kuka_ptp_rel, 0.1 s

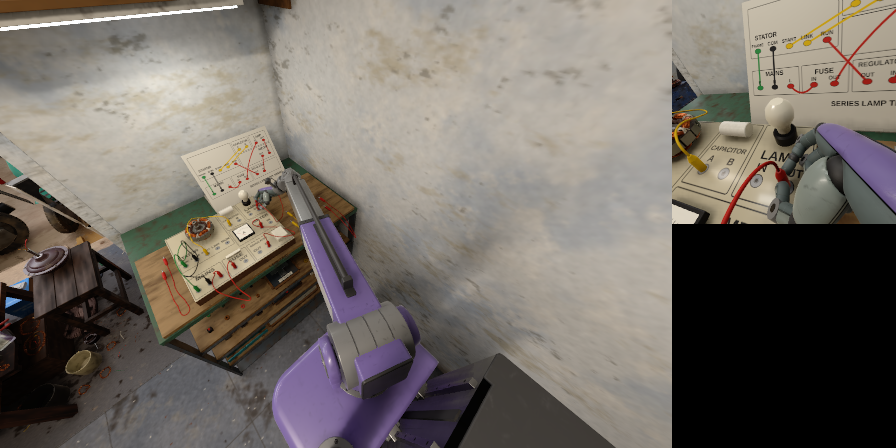R joints 21 80 249 50 -69 -15, 807 -103 920, -12 72 -68, 98 0 -18, 0, tips 17 36 105, 20 58 104, 7 33 70, -8 29 64, -17 31 56. Torso joints 697. Base. Head -42 50. Camera 14 118 1673, 48 -43 -76, -67 -74 0

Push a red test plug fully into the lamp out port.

GRIP(0.1)
SET_thumb({thumb_x -0.2, thumb_y -2.7, thumb_z 0.8})
SET_index({index_x -0.7, index_y 2.2, index_z 0.2})
SET_little({little_x 1.0, little_y -0.1, little_z 0.3})
